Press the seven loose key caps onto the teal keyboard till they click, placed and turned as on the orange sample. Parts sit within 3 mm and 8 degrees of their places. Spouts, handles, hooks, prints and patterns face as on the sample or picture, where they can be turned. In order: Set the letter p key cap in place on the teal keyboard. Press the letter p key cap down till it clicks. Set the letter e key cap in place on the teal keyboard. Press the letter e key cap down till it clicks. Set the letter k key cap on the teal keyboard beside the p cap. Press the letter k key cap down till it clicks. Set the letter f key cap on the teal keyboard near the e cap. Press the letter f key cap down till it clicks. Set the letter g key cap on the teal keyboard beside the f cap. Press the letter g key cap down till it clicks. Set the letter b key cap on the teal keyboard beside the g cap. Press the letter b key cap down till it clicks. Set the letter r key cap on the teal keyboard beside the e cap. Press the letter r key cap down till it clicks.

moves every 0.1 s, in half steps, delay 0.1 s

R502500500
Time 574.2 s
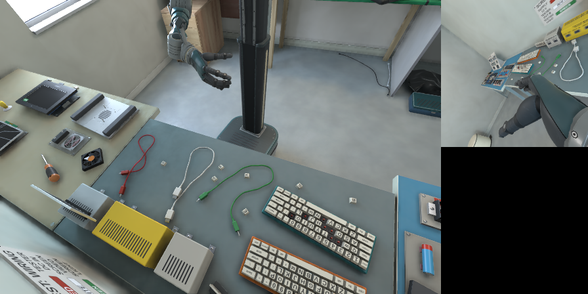C553 R495603408598518494492512401096t515488623i521606624m504606625r487607622l472604602e445589516

Rm500498500
Ri498500500m500481499r500489501l500498501
Ri496500500m500456485r500458494l502476507
Ri495500500m502445462r502437467l506446496
Rm502460457r503450448l507440468
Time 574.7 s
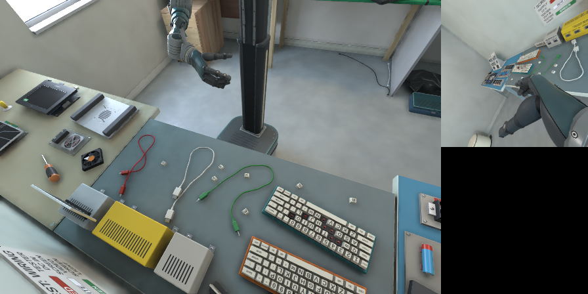C553 R494603408598518494492512401080t515488623i517606624m504560608r488561613l474576609e445589516

Ri498500500m502483470l505463455
Rl501489465
Rm500499494l500500486
Rm500500495r500501495l500501494
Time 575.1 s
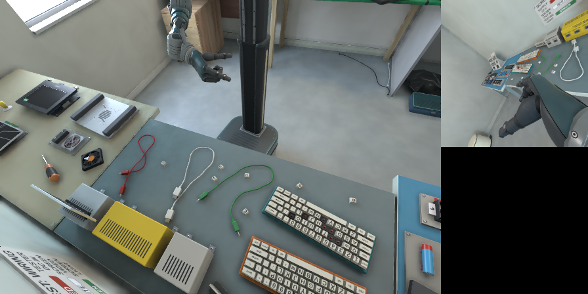C553 R494603408598518494492512401072t515488623i515605624m506543578r490539571l478538563e445589516

R504500499
R503502494500502502500r500500498
R500506484500504504500r500500499e493500491
R497510473501508506500e488500484
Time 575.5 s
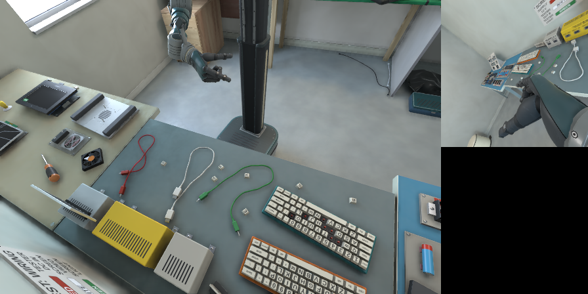C553 R494603406598519493490512401072t515488623i515606624m506543574r490540567l479539560e445589516

R495514463501512508500e483500478
R492518453501514510500e481500471
R489518442498518514500e476500465
R484516434494520515500e473498458
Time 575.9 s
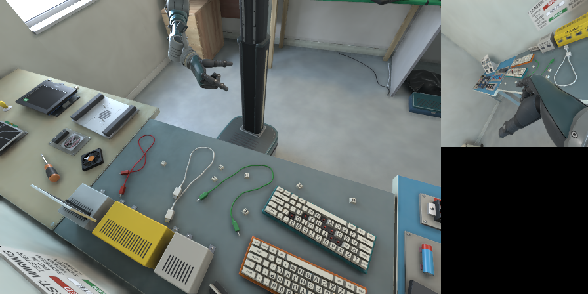C553 R492607397595526484480511403072t515488623i515606624m506543574r490540566l479539560e441589510

R481512429490522517500e468496454
R477506425486524518500e464492449
R476498420481524520500e463490443
R476486420475522519500e461486439
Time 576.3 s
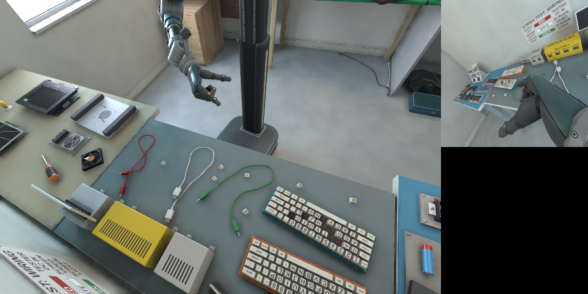C553 R487609381588535466465498406072t515488623i515606624m506543574r490540566l479539560e434588499

R478476421467520518500e458480434
R479462427459514519500
R486450436453508518500e456470430
R492438449447500518500e456464430
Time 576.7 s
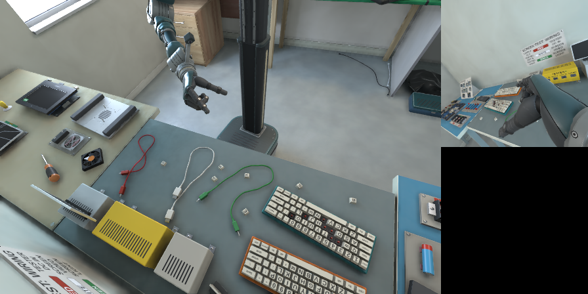C553 R482602365579534449458469415072t515488623i515606624m506543574r490540566l479539560e425583485

R506428465444488515500e457456428
R520414482439476517500e451444423
R538404503437462520500e452436419
R554396523434450524500e454426418
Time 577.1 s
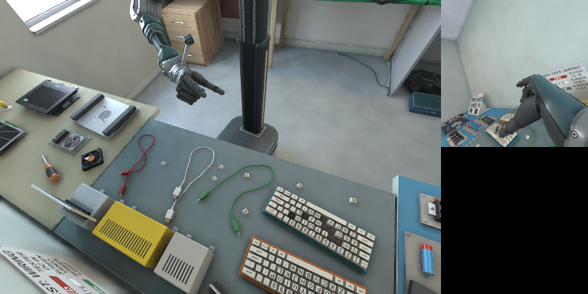C553 R486585360584521450475432431072t515488623i515606624m506543574r490540566l479539560e416573470

R563398544438440528500e458418418
R564412565444432531500e463412423
R556436582451426536500e469406428
R541462592459424541500e474402432
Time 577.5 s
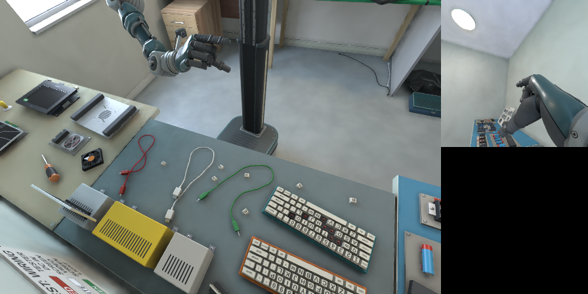C553 R497568373595526482518409461072t515488623i515606624m506543574r490540566l479539560e409556455

R516486595466424546500e477398439
R490506594473426551500e482398447
R467518587483428556500e488398454
R444522578491432559500
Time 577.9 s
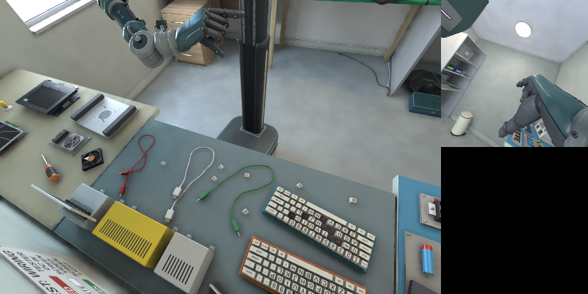C553 R495569393579557520559419498072t515488623i515606624m506543574r490540566l479539560e405535445

R425522567496440562500
R408516555498446562500
R400510544502452563500
R397500533504460561500
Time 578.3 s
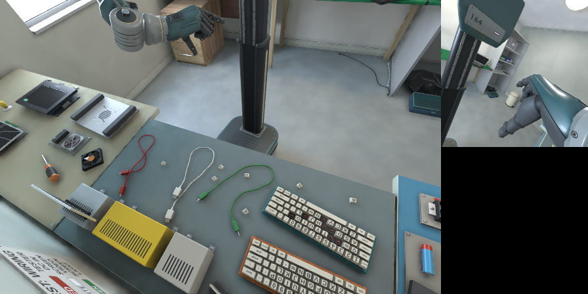C553 R475574405536583542583450527072t515488623i515606624m506543574r490540566l479539560e404516440

R400490526507468559500e507428491
R407482520507474553500e507442495
R415478516506478549500
R428476511505482541500
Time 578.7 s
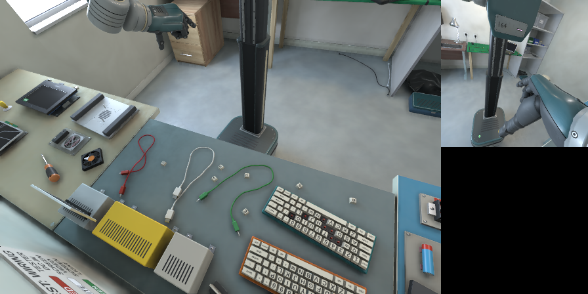C553 R453571410494587549589482542072t515488623i515606624m506543574r490540566l479539560e405503439

R442476509504486535500
R457480507505490527500
R471484504504494519500
R486492502501498510500
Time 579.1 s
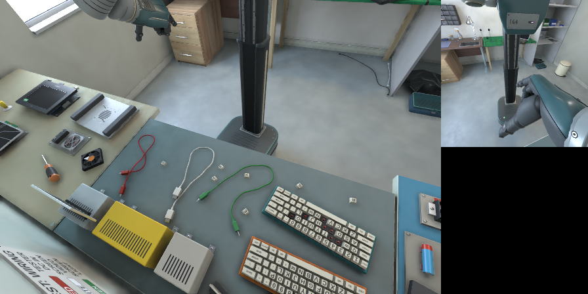C553 R442567411474582550588499548072t515488623i515606624m506543574r490540566l479539560e406496439

hold
hold
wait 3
R508498501
hold
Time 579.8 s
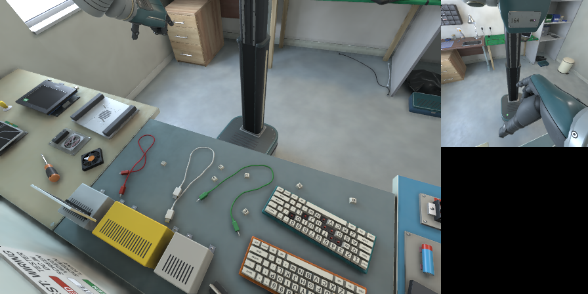C553 R441567411473582550588500548072t515488623i515606624m506543574r490540566l479539560e406495439

hold
hold
R504500500
B501504502
B504512506
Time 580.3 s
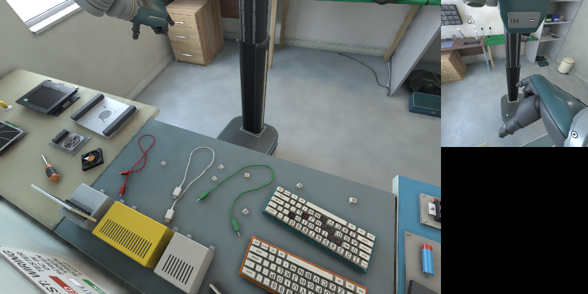C553 R442566411473582550588500548072t515488623i515606624m506543574r490540566l479539560e407495439

B507522512
B509532517
B511541521
B514548524
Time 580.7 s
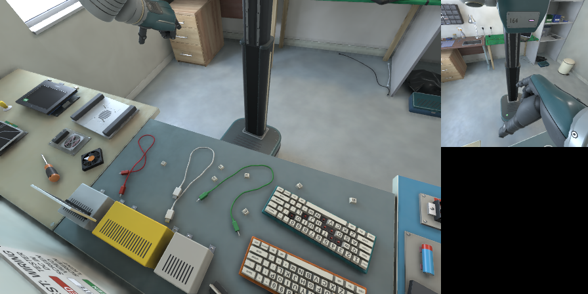C553 R450567401471582549586500551072t515488623i515606624m506543574r490540566l479539560e413495430

B516554528
B516559531
B517564533
B518567535
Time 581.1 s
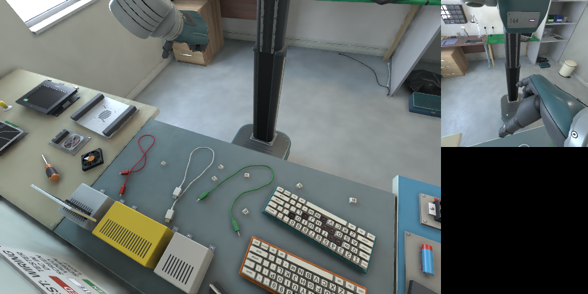C553 R472567379467582547582500558072t515488623i515606624m506543574r490540566l479539560e431495406

B519569536
B518569536
B518568535
B518566534
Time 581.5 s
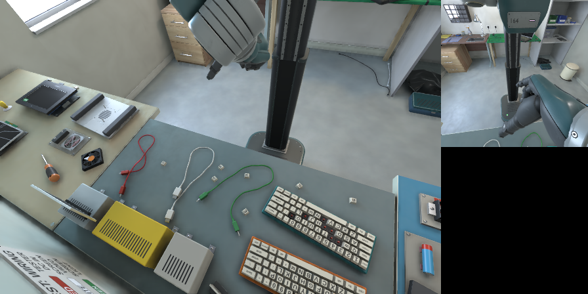C553 R502567353462582543575500566072t515488623i515606624m506543574r490540566l479539560e458495377

B517563532
B516558530
B514552527
B513545524
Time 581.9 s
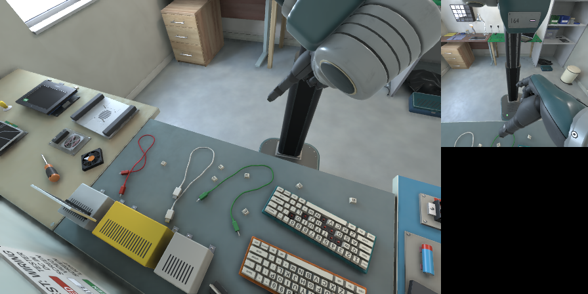C553 R534566332458582539569500573072t515488623i515606624m506543574r490540566l479539560e491495348

B511537519
B509528515
B506519510
B503510506
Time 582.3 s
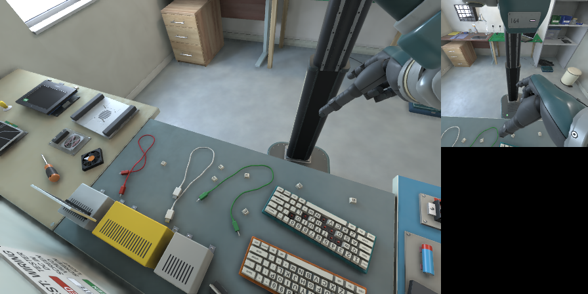C553 R549566323456582537565500576072t515488623i515606624m506543574r490540566l479539560e506495337

hold
hold
hold
hold
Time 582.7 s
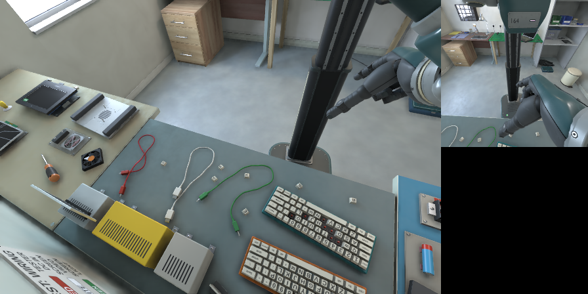C553 R549566323457582537565500576072t515488623i515606624m506543574r490540566l479539560e507495336

hold
hold
hold
hold
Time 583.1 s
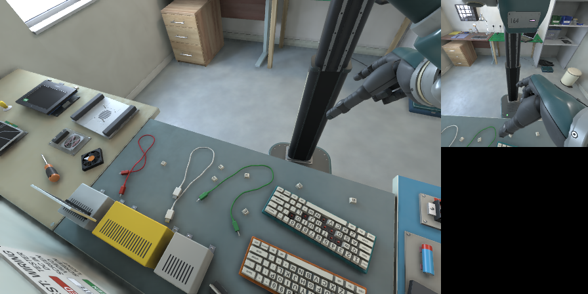C553 R550567322457582537565500576072t515488623i515606624m506543574r490540566l479539560e507495336

hold
R504502502
R504510502e502512498
R504520500e502524498
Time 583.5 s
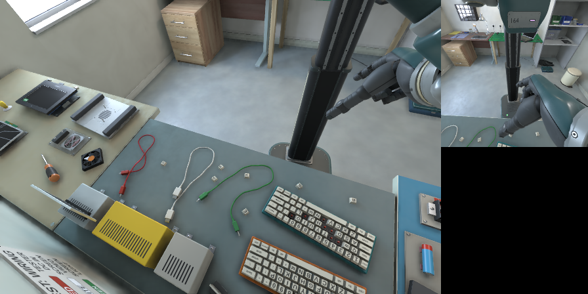C553 R550567322457582537565500576072t515488623i515606624m506543574r490540566l479539560e507496336

R502530500e500536500
R502538502e500544500
R502548502e502550498
R504556502e502556496
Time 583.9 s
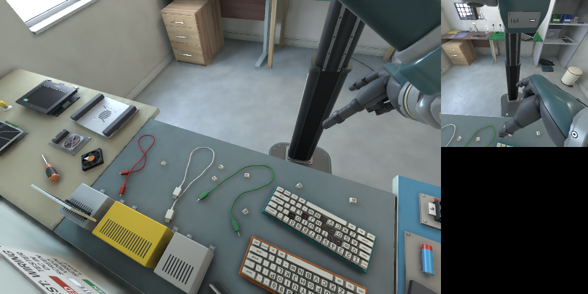C553 R550575322457582537565500576072t515488623i515606624m506543574r490540566l479539560e507504336

R504556502e502554496
R504550502e502550498
R502544500e502546500
R502546502e500550500
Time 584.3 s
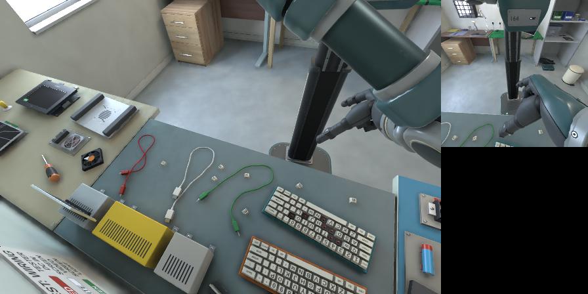C553 R550586322457582537565500576072t515488623i515606624m506543574r490540566l479539560e507514335

R502548502e500550500
R504548502e502550498
R504546500e502550498
R504546500e502550498
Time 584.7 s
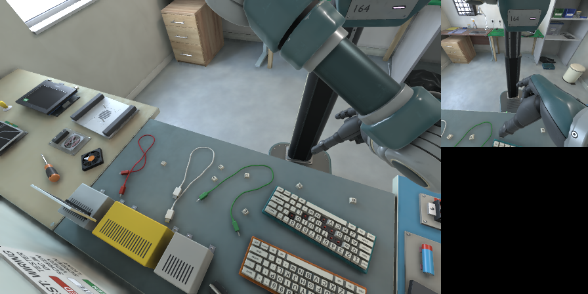C553 R550596322457582537565500576072t515488623i515606624m506543574r490540566l479539560e507524335

R502546502e500550500
R502546502e500550500
R502548502e500552500
R502548502e500552498
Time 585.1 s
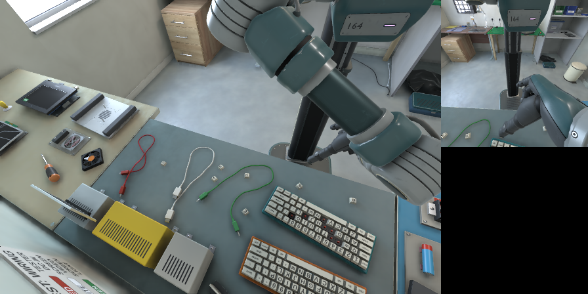C553 R550604322457582537565500576072t515488623i515606624m506543574r490540566l479539560e507531336

R502542502e500546498
R504536500e502538498
R504534500e502538498
R502536502e502540500
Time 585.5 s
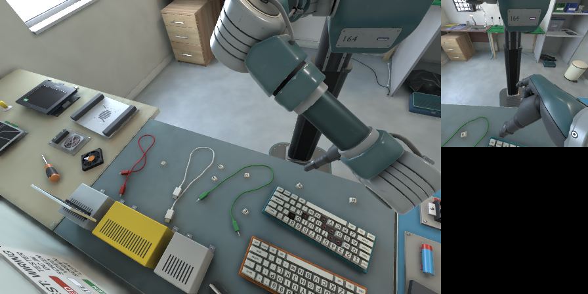C553 R550614322457582537565500576072t515488623i515606624m506543574r490540566l479539560e507542335

R502542502e500544500
R502542502e502544500
R502536500e500542500
R502526502e500534502
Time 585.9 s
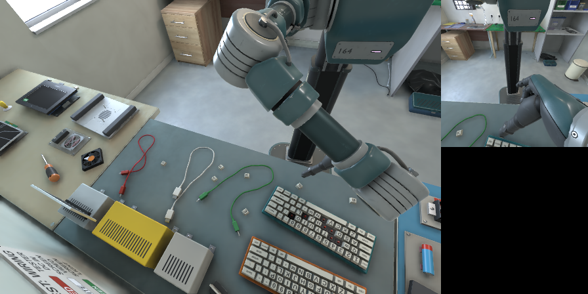C553 R550622322457582537565500576072t515488623i515606624m506543574r490540566l479539560e507550336

R504516502e500524500
hold
hold
hold
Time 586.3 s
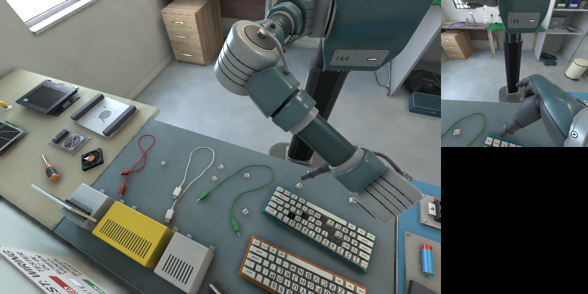C553 R550624322457582537565500576072t515488623i515606624m506543574r490540566l479539560e507553336

hold
hold
R502504502500492500500t500504501i500497501
R502508502498484500500t500509502i500491502
R501514504498470498500t500511501i500489501
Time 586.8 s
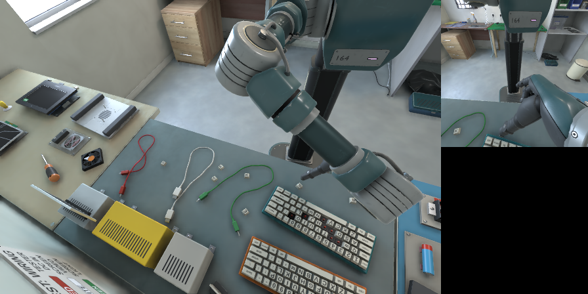C553 R550624322456582536562500578068t515490624i515604624m506543574r490540566l479539560e507553336

R501520504499456496500t500512500i500488499
R503526506499444496500t500510496i500489493
R501530506497440496500t500510490i500488485
R501532506497438496500t501512483i501489484
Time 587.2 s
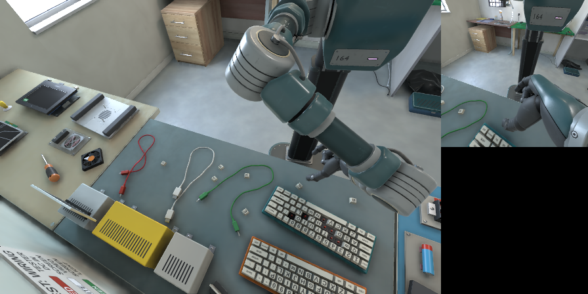C553 R549630322448584516530500595041t515507621i516583618m506543574r490540566l479539560e513554332

R499534506499438494500t501509486i501490490
R501534506501438494500t500511491i501490496
R499536506501438494500t500510497i501490499
R500538504499438496500t501511499i501490500e523506491
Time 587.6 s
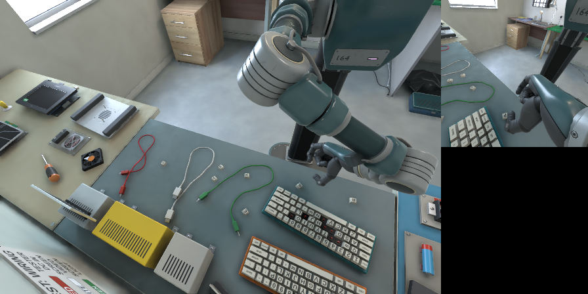C553 R549637322450586493487500599021t516521607i517570608m506543574r490540566l479539560e518556330

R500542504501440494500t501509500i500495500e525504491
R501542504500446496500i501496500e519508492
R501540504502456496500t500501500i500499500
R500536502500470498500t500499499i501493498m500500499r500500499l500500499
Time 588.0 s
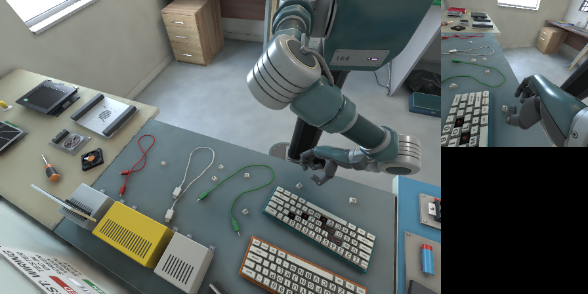C553 R549645322458588476451500587009t517530607i518564608m506543574r490540566l479539560e522558329

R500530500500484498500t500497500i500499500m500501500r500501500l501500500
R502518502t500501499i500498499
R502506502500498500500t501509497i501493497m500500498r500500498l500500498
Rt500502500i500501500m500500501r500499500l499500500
